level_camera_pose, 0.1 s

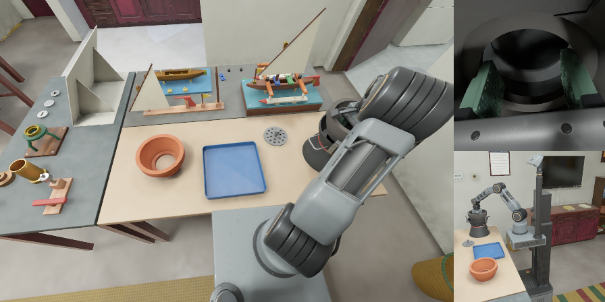R 462 564 456, -4 100 -1, -26 0 97, 59. Base. Head -5 57. Camera 739, -1 84 54, 100 1 0
R615641364496600499474500597059 B500500500 E500500

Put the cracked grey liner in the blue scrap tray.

R614626364497600499474500597069
